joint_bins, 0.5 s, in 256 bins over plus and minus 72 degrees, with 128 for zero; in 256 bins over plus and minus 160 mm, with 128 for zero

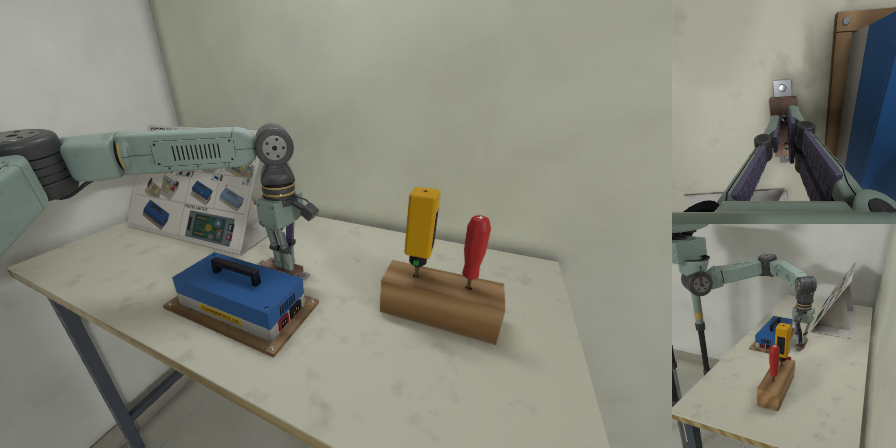R joints -56 97 89 105 83 89 44, 718 25 834, 0 0 -100, -100 6 0, 8. Torso joints 619. Base. Camera 274 -333 1182, 80 42 -43, 46 -89 -3

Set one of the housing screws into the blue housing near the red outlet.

126 134 120 131 120 133 123 0 128 128 128 128
